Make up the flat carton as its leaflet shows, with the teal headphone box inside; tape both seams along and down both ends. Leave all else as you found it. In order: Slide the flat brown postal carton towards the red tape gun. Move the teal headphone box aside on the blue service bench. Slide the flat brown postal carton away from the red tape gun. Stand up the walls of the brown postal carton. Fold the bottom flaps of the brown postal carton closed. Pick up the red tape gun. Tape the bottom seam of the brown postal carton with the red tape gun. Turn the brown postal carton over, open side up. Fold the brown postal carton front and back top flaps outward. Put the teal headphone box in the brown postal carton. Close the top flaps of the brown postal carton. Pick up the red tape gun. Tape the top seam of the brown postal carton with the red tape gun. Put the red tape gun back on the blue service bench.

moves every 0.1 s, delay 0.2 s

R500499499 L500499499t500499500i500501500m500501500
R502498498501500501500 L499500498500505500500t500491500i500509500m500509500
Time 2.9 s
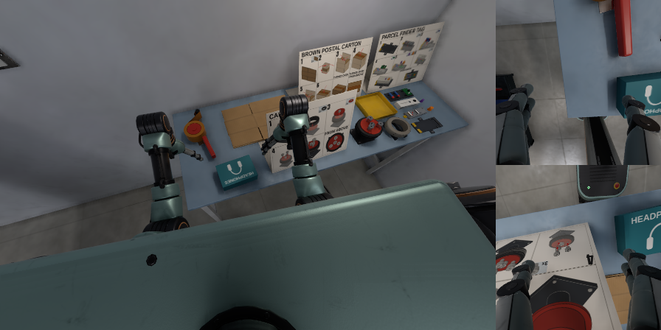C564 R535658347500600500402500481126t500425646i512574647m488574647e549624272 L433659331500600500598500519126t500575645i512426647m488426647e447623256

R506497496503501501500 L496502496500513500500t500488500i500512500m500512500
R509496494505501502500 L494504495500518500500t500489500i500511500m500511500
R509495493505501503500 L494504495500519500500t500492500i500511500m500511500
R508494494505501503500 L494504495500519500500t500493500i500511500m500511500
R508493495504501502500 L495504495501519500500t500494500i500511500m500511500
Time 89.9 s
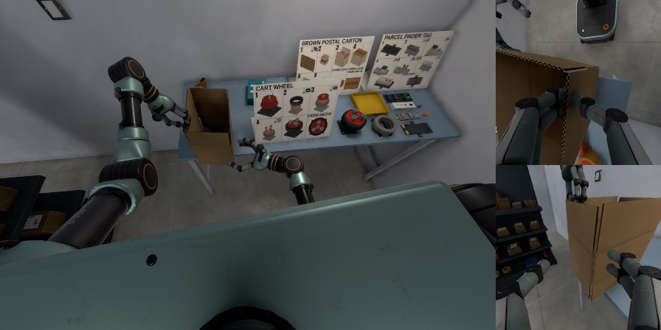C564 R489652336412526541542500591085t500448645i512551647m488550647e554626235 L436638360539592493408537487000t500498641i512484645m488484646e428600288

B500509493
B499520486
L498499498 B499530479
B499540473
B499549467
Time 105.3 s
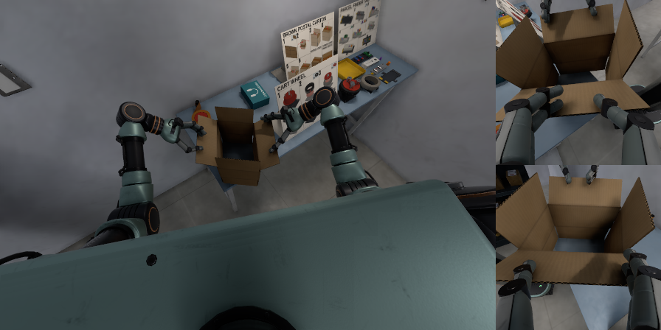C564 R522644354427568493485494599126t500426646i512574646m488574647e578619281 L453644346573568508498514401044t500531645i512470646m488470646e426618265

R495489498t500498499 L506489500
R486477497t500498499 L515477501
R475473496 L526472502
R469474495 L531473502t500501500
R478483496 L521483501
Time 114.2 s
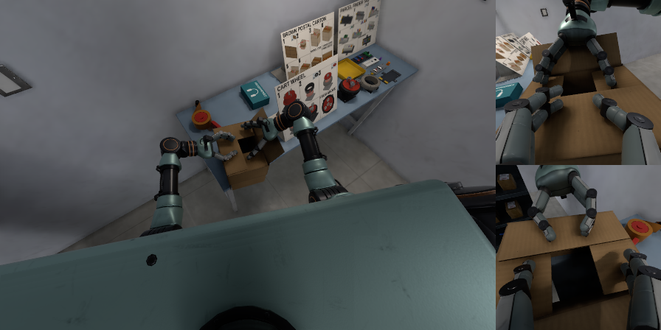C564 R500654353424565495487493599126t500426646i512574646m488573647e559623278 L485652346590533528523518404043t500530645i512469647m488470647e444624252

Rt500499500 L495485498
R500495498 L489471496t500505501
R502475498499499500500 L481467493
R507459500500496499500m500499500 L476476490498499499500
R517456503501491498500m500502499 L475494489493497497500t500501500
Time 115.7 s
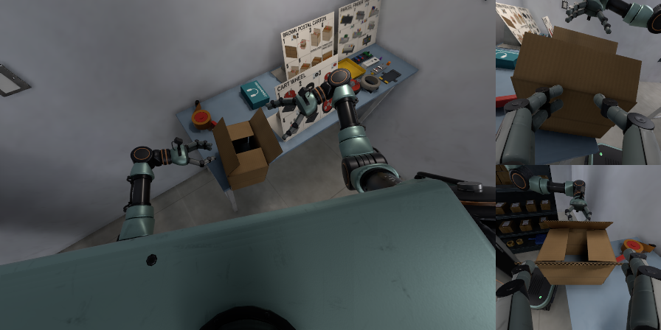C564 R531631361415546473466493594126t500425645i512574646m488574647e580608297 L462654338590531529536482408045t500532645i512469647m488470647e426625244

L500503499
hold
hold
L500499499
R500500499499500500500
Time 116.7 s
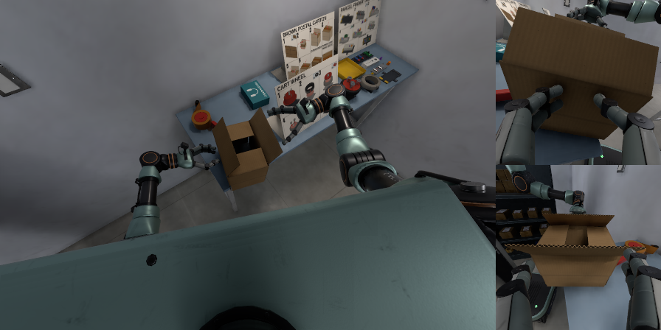C564 R530642360412537471466492594126t500425645i512574646m488574647e577609298 L465661338590531531537482409045t500532646i512469647m488470647e429625244

R465489486
R463496486i500497501
R463504486i500496502
R466514488
R469523489t500502501i500499500m500499500
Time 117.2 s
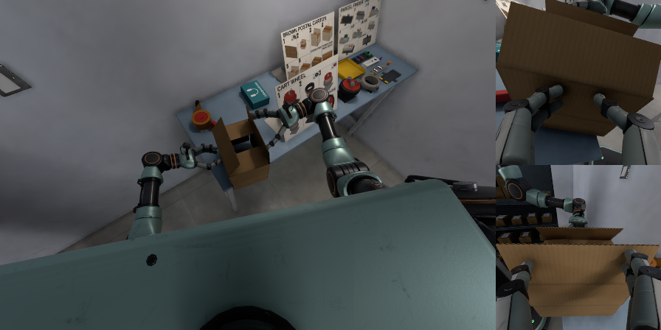C564 R512639354411535470466492594126t500423645i512575646m488574647e570615292 L466661339590531531538482409045t500532646i512469647m488470647e430626244

R475531490i500501499
R483536493t500504502
R491526496t500505502i500501500m500498501 Lt500502501
R496513497m500498501
Rt500505502
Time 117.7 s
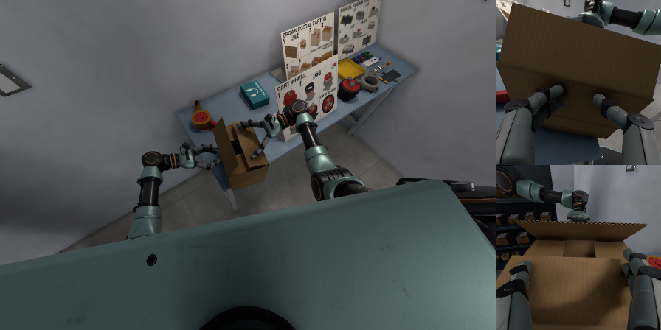C564 R499650350411534469465493593126t500422644i512574646m488575646e560618289 L466661339590531531537482409044t500531645i512469647m488470647e430625245

R501504499
R504492500t500506503
R508476502m500497501
R517467505 Lt500502500
R525465507 L500498498
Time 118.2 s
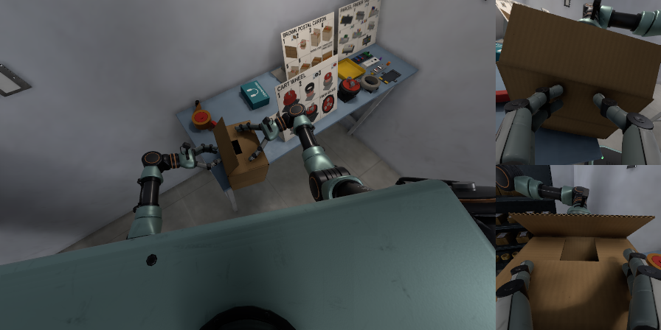C564 R498651349411534469465493593126t500425646i512574647m488575646e559618290 L466661339590531531537482409045t500531646i512469647m488470647e431625245

R525465508t500501500m500501500 L492491495
R517464507t500499499 L482483492t500499500
R508474503t500497499 L483485493
Rt500497499
Rt500498499 L498498499
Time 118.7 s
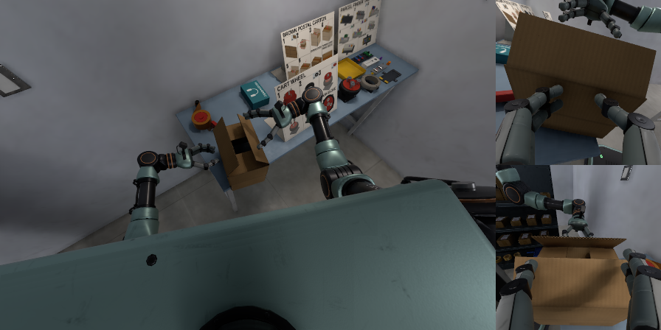C564 R507634353411535470466492594126t500428647i512574647m488574647e567616291 L463658337590531531538482409046t500533646i512469647m488470647e427625242

Rt500499499
R501499500
hold
L500499498
L499499497
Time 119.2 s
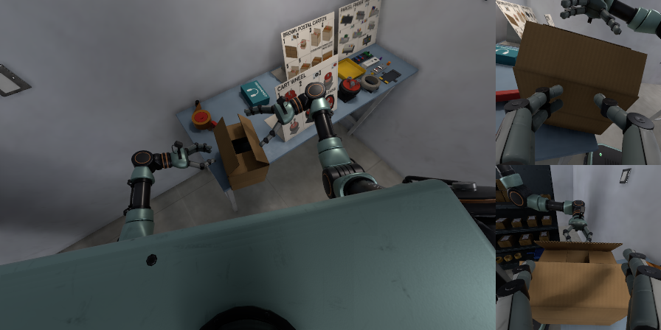C564 R508631353411534470466492594126t500425646i512574647m488574647e568615291 L461656337590531531538482409045t500532646i512469647m488470647e426625242

L499499498
hold
hold
R502496496500501500500t500503500i500498500m500498500 L482502493501504507500t500498500i500502500m500501500
R503492492499502500500t500511500i500489500m500489500 L464506487502509513500t500496499i500503500m500503500
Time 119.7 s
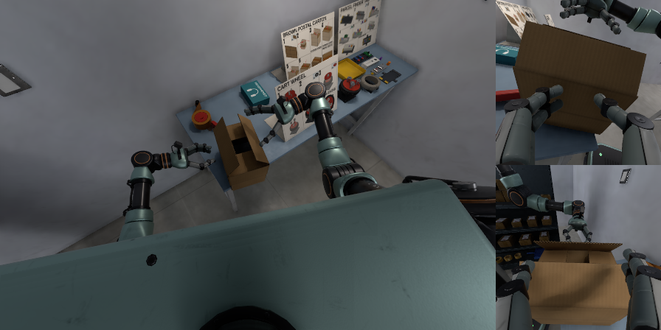C564 R508631353411534470466492594126t500425645i512574647m488574647e568615291 L461656337590531531538482409045t500532646i512469647m488470647e426625241

R503491490499502500500t500512500i500488500m500489500 L454507485502511516500t500499500i500501500m500501500
R502490490499502500500t500511499i500489499m500490499 L454508484502511517500
R503491491499502500500t500508500i500490499m500490499 L455508484502511518500
R504491491499502500500t500506500i500489500m500490500 L457507485502510517500
R504491491499502500500t500505500i500488500m500489500 L457507486502510517500
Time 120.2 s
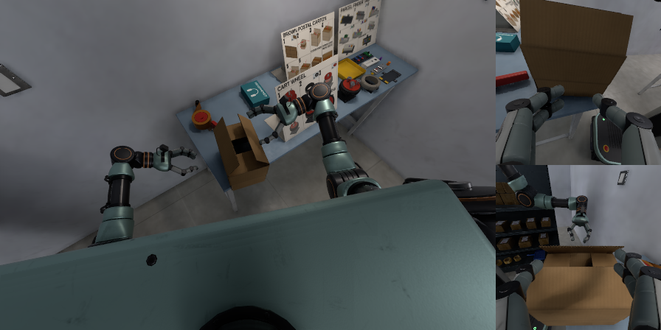C564 R509628350410534473469494595104t500439645i512560647m488561647e571617288 L441660330583552519526493404042t500530646i512471647m488471647e415622243

R504491491499503500500t500505500i500488500m500488500 L457508485502511517500
R503491491t500507500i500488500m500489500 L457508485502511517500
R503491491499502500500t500508500i500495500m500489500 L457508485502510516500
R503491491499502500500t500509500i500495500m500495500 L457508484502510517500
R504491491499502500500t500509500i500496500m500495500 L457508484502511517500
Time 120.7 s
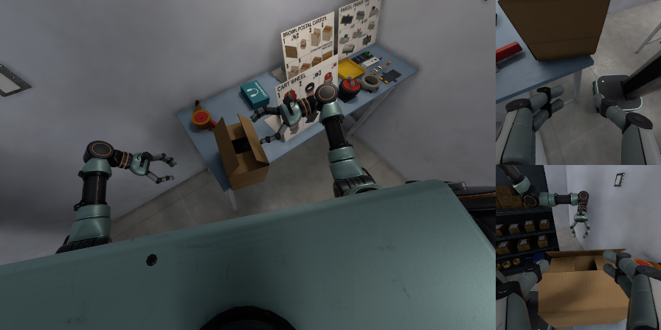C564 R511623346409534476473495596078t500448646i512543647m488544647e576618283 L418665323566575507507502400042t500530646i512471647m488471647e404617243

R504490491499502500500t500509500 L458508484502511517500
R504491491499502500500t500503500i500495500m500494500 L458508485502510517500
R504491491499502500500t500502500i500499500m500499500 L458508485502510517500
R504491490499502500500t500506499i500495499m500495499 L458508484502511517500
R504491490499503500500t500502500i500501500m500502500 L457508484502511517500
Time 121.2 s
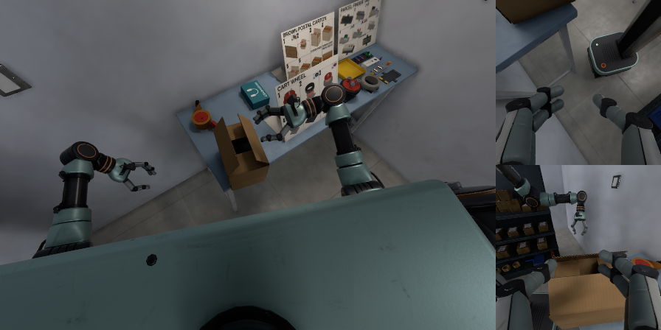C564 R512619342409534479477497597061t500459646i512537647m488537647e581619279 L394671315542591500487506401042t500530646i512471647m488471647e396613240

R504490491499502500500t500501500m500502500 L457509484502511517500
R504491491499502500500 L457509484502510518500
R503491492499502500500 L461508486502509516500
R502494494 L476504490502506510500
hold
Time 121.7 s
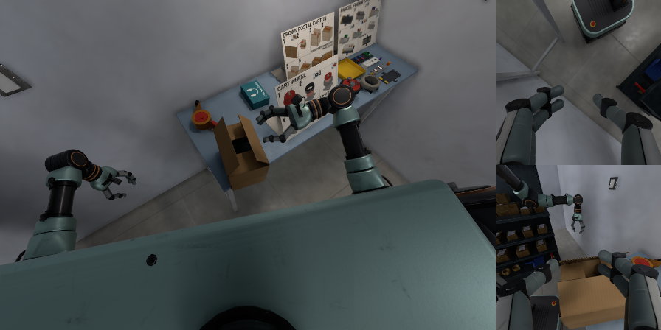C564 R514614337408535482481499598059t500461645i512538647m488537647e587618275 L370676307512599498467502406042t500530646i512471647m488471647e391610234

L500499499
hold
hold
hold
B500496498
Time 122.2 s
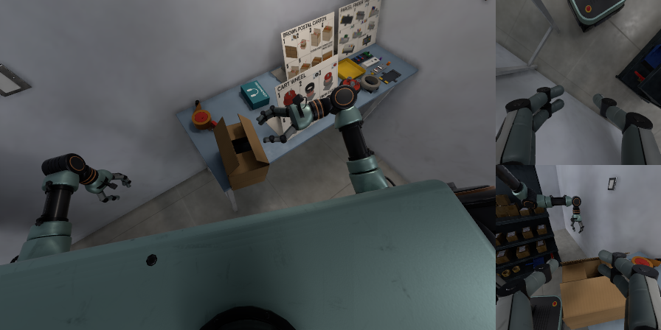C564 R514614337408535483481500598059t500461645i512538647m488538647e589618274 L366677306506600499463501407042t500530646i512471647m488471647e389609232

B499486492
B498471483
B497457475
B496445469
B495440466
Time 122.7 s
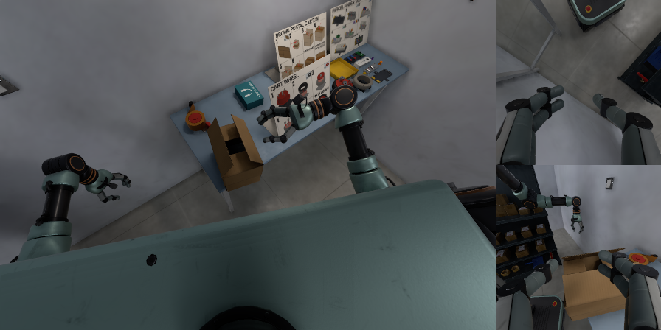C564 R516613337408535483481500598059t500461645i512538647m488538647e590618275 L368678306507600499463502407042t500530646i512471647m488471647e390609231

B495442466
L497500498500500500500 B495446468
B496458475
B497471483
B499486491
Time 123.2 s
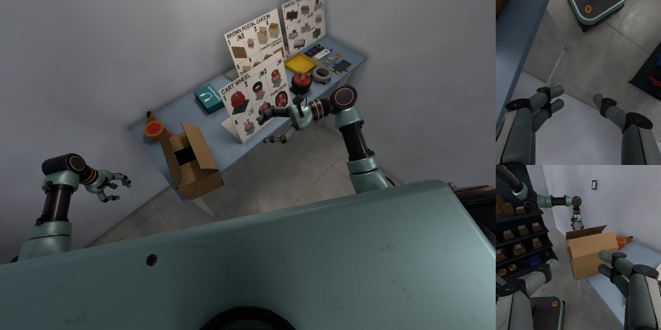C564 R514614336408534482481500598059t500461645i512538647m488538647e584617274 L365676305505600499463501407042t500530646i512471647m488471647e385609230

B505496495
L497502499 B515501494
B528500489
B539499484
B549497480
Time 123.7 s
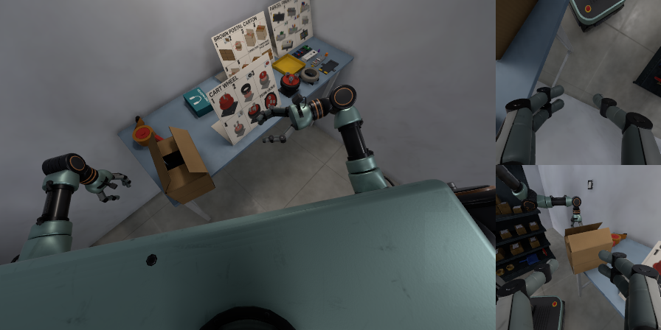C564 R514613338408535483481499598059t500461645i512538647m488538647e589618275 L366677307506600499463501407042t500530646i512471647m488471647e390609233

B556496477
B560496475
B560497475
B559497475
B555497477
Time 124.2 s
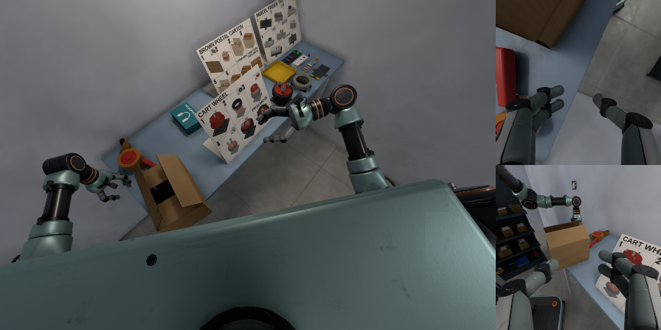C564 R514614337408534483481500598059t500461645i512538647m488538647e589618271 L366677306506600499463501407042t500530646i512471647m488471647e390609227

B547498480
B538498484
B528499488
B515499494
hold
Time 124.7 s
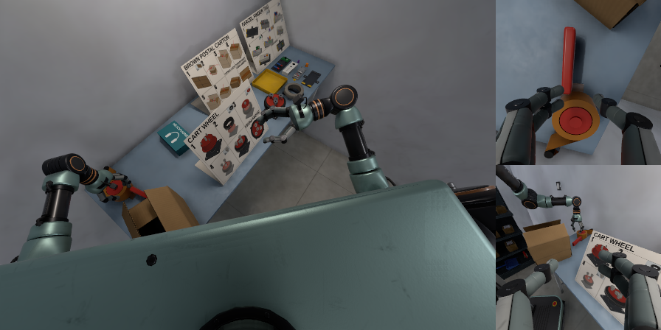C564 R515614336408535482481500598059t500461645i512538647m488538647e590617271 L366677305506600498463501407042t500530646i512471647m488471647e390609228

hold
hold
hold
hold
hold
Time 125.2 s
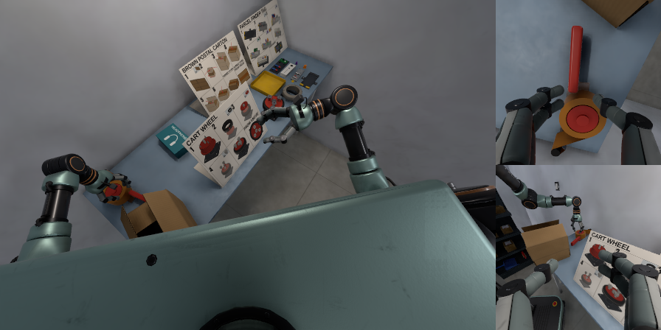C564 R514613337408535483481499598059t500461645i512538647m488538647e589618275 L366677306506600499463501407042t500530646i512471647m488471647e389609233

hold
hold
hold
L507502501501501503500
L513509504502503506500
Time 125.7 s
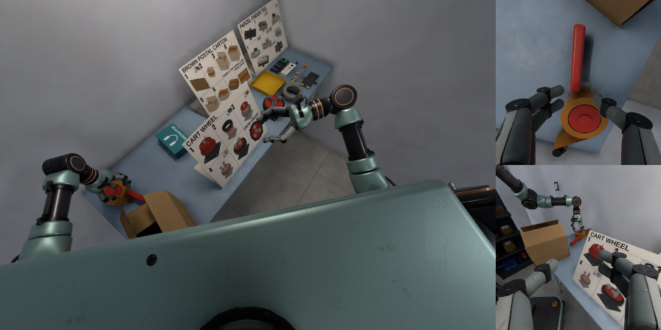C564 R514613337408534483481500598059t500461645i512538647m488538647e589618274 L366677306506600499463501407042t500530646i512471647m488471647e390609232

L511522503501502505500
L505532501
L501533499
R500499499 L500527499
L500517498
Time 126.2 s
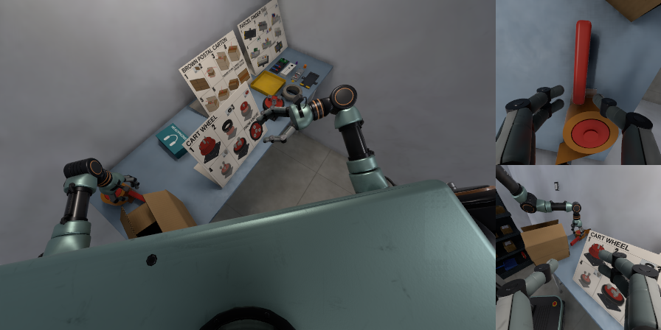C564 R514614337408534483481500598059t500461645i512538647m488538647e589618274 L369688307500600500461500408042t500530646i512471647m488471647e395614233

L501509499
L500503499
L500500499
hold
hold
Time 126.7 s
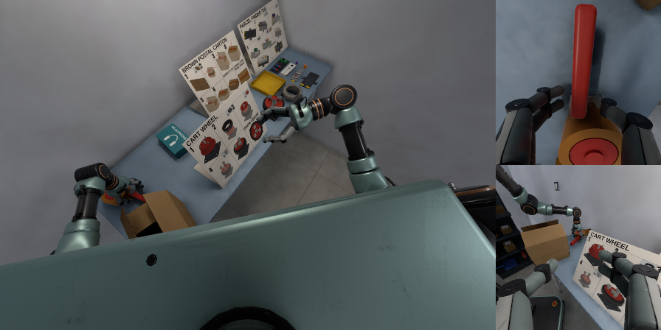C564 R514613337408535483481500598059t500461645i512538647m488538647e589618274 L369695307500600500461500408042t500530646i512471647m488471647e399616236

R496500501500500501500 Lt500491500i500509500m500508500
R492502502 Lt500487500i500512500m500512500
R490503503501501501500 Lt500487500i500512500m500512500
R490503503501501502500 Lt500496498i500503499m500503499
R491502503501501502500 Lt500489495i500508497m500508497
R491502503 Lt500483492i500513495m500512495
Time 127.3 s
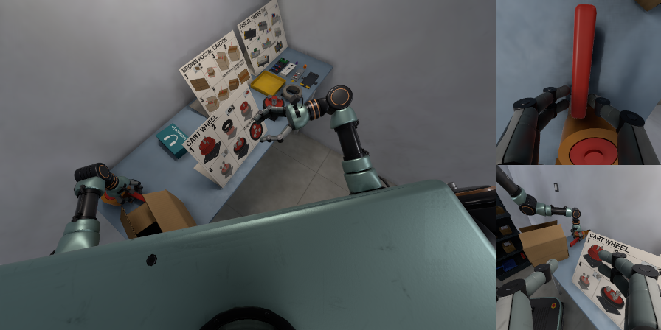C564 R512614338407533483482499598059t500461645i512538647m488538647e585619274 L369694307500600500461500408022t500520646i512481647m488480647e399616236

R491502503501500501500 Lt500478490i500517493m500516493
R491503503501501502500 Lt500477489i500518493m500518493
R491502503501501502500 Lt500476488i500520492m500519492
R491502503501501501500 L501497500501500499500
R491502503501500501500 L504492506503496495500t500477489i500519492m500519493
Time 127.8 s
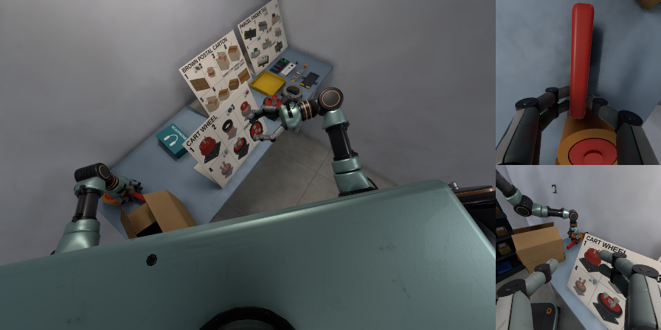C564 R506616340406531485483497598059t500461645i512538647m488538647e579621275 L369695307500600500461500408016t500516644i512483646m488483645e399616236

R491503503501500502500 L506486512506491489500m500518493
R491503504501501502500 L506483515507488486500
R491502504 L505481515507487486500
R491502503501501501500 L504481514507488486500
R491502502501501502500 L503481514508488486500t500478489i500518493m500517493
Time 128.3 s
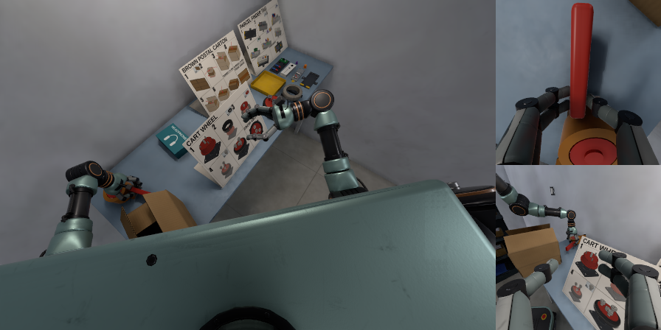C564 R501618343405528486484495599059t500461645i512538647m488538647e572622276 L371691311513599507472511405016t500516644i512483646m488483645e396613236

R492502503501501502500 L502481513508488486500
R492503503501500502500 L500480513507488486500
R491502503 L498481512507488486500
R491502504501501501500 L497481512507488486500
R492502504501501501500 L496481511508488486500
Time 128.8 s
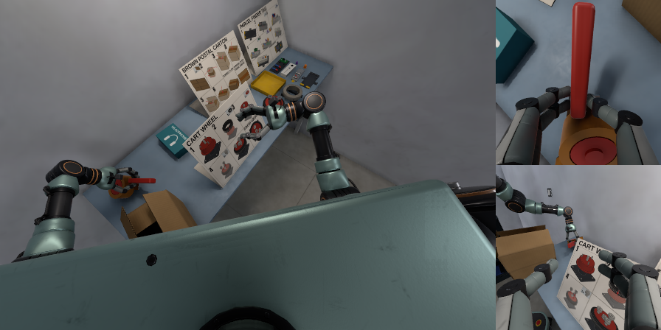C564 R496619345404526487485493599059t500461645i512538647m488538647e567623276 L373681319534590525499527404016t500517644i512483645m488484645e390609236

R492503503501501502500 L494481510508488486500
R492502502501501502500 L493482509507488487500
R491502503501501502500 L491482509507488487500
R492502504 L490482508507488486500
R492503503501500501500 L489483507507489486500
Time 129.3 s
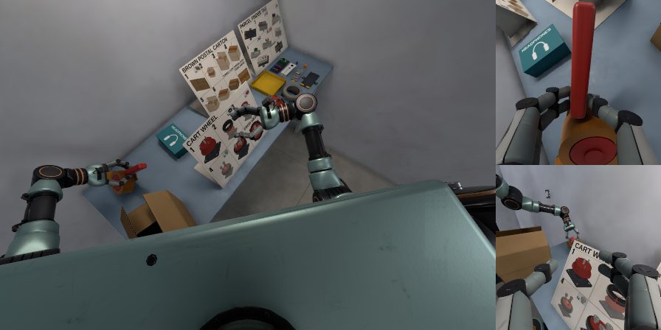C564 R490621347403523489486492599059t500461645i512538647m488538647e562623277 L370672326548575546528536411016t500517644i512484645m488483645e386605236

R492502503501500502500 L488482506507488486500
R491503503501501502500 L487480505507488486500
R491502503 L486479503507488487500
R492502503501501501500 L485478502508488487500t500478490i500517494
R492502503501501502500 L484479500507488487500
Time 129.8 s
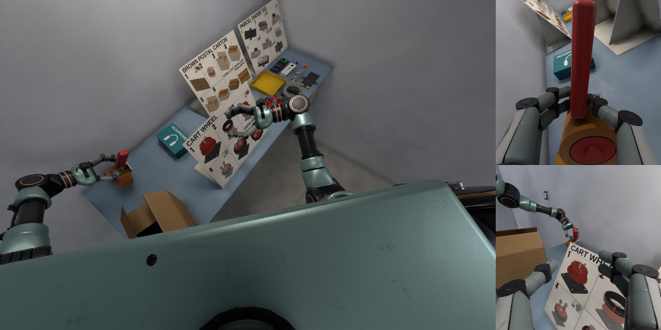C564 R485623350403521490487490599059t500461645i512538647m488538647e557623278 L364663331553555565556535425016t500517644i512484645m488484645e383602237

R492502503 L484479500507488486500
R492502503501500502500 L483480499508488486500
R492502503501501502500 L483482498508488486500
R491503503 L482483497507488486500
R492502503501501501500 L485484495507489488500
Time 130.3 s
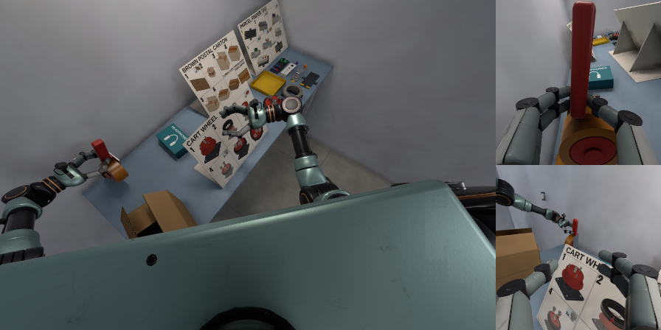C564 R480624352402518491489488599059t500461645i512538647m488538647e552622279 L354653332547532582579527444016t500517645i512484646m488484645e382601237

R493502503 L502484490507495494500t500479490i500516494
R494501502501500502500 L523484485507501501500
R494501502 L537486480508505505500
R493501502501501502500 L543492477510508508500
R492502503 L544500475511510509500
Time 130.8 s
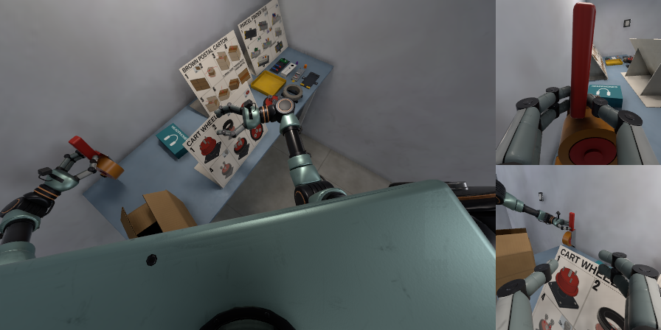C564 R475626354402516492490487599059t500461645i512538647m488538647e549621280 L352645329540514590588520458016t500517645i512484646m488484645e381601227

R491503504501501501500 L543506471510511508500
R491503504501501502500 L541512471509510507500
R491502504 L540520475508510507500
R494501502 L533520483506508505500
L519511492503504503500
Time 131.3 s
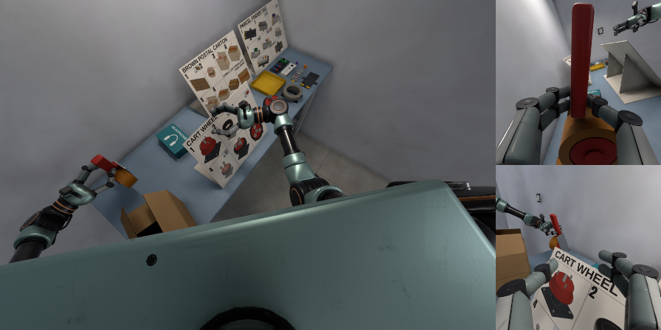C564 R470628356401513494492485598059t500461645i512538647m488538647e545620282 L373647316553506585577540450016t500517645i512483646m488484645e384601212

R501500499501500501500
R501499499
R501499499500500500500
Lt500480491m500515494
hold
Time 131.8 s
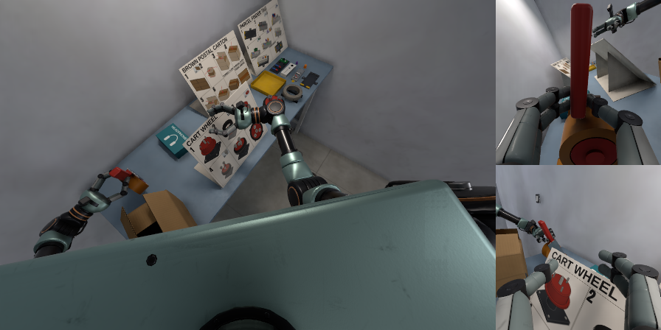C564 R468628357401512494492484598059t500461645i512538647m488538647e544619283 L382653311558504581571546447016t500517645i512483646m488484645e387605211

L502497499
L503497499
hold
L502498499501500500500
hold
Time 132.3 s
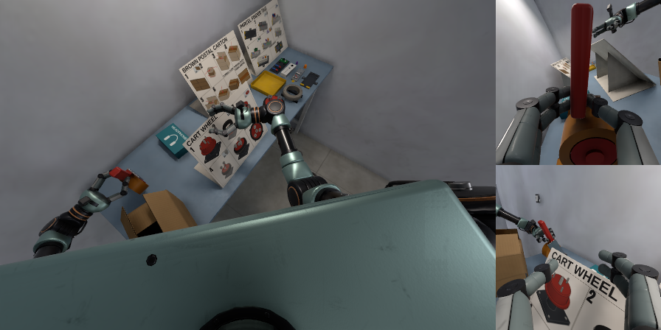C564 R468628357401512494492484598059t500461645i512538647m488538647e544619283 L382653311558504581571546447016t500517645i512484646m488484645e387605211

L501497499
L501497499 B497501506
B491502518
B484504532
B477505544
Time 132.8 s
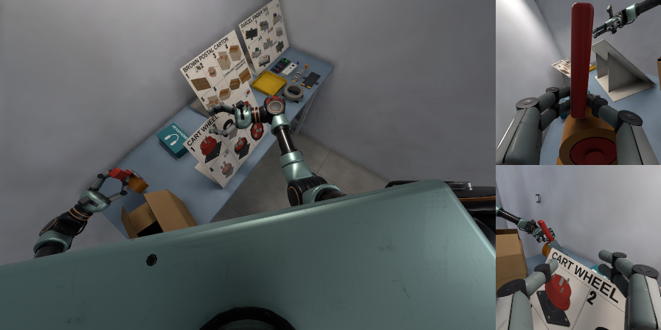C564 R468629357401512494492485598059t500461645i512538647m488538647e544619282 L382652311558503581571546447016t500517645i512484646m488484645e387605212

B471506555
B466506564
B462507572
B461507575
B460507579
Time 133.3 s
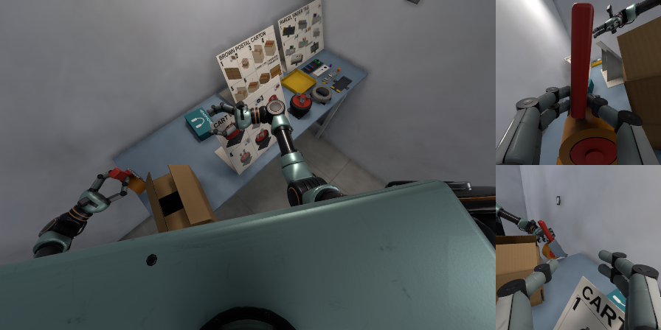C564 R468628357401512494492484598059t500461645i512538647m488538647e546619283 L382653311558503581571546447016t500517645i512484646m488484645e388605216

B460506578
B463506572
B466506566
B471506557
B476505547
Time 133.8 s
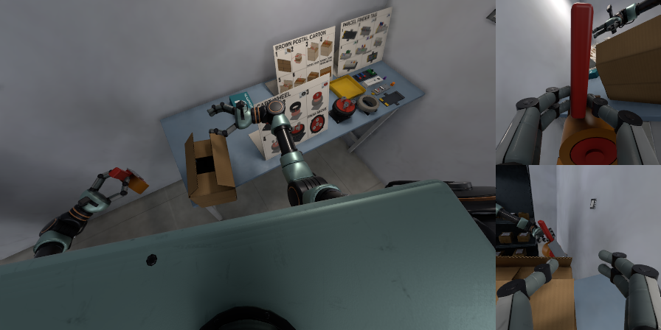C564 R468628358401512494492484598059t500461645i512538647m488538647e546619285 L382652312558503581571546447016t500517645i512483646m488484645e388605216

B483504535
B490502521
hold
hold
hold
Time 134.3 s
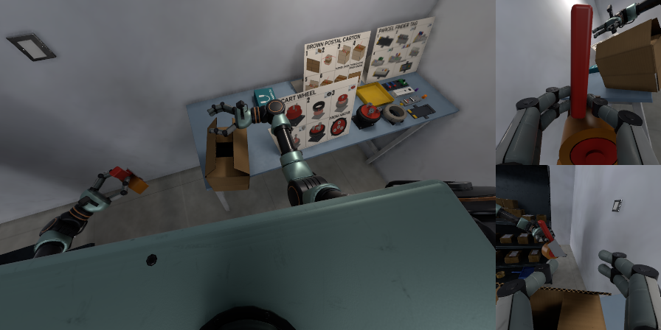C564 R468628358401513494492484598059t500461645i512538647m488538647e544619285 L382652312558503581571546447016t500517645i512483646m488484645e388605213

hold
hold
hold
hold
hold
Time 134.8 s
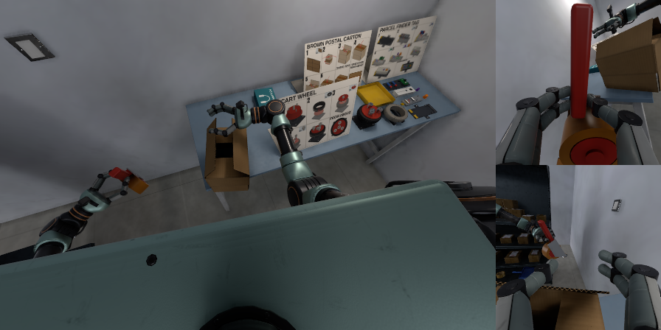C564 R468628357401512494492484598059t500461645i512538647m488538647e544619283 L382652311558503581571546447016t500517645i512483646m488484645e388605211

L502498500
hold
hold
R501497498 L514498490505501502500
R500495497 L531500478512503504500
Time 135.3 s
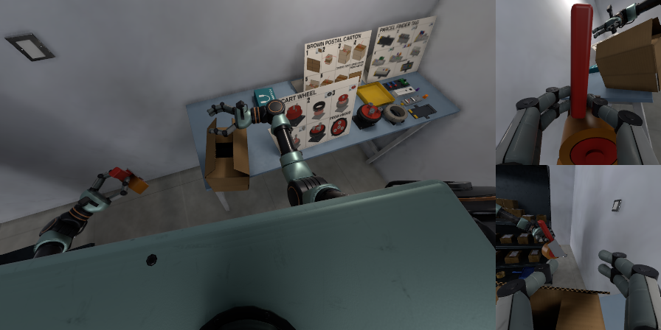C564 R468628357401512494492484598059t500461645i512538647m488538647e544619283 L382652311558503581571546447016t500517645i512483646m488484645e387605211

R500493496501499501500 L543501470515504505500
R500493496502499501500 L546500470517504506500
R500494497 L545501470517505507500
R501495498501499500500 L544503471517505507500
R502495498502499501500 L543504471516506507500
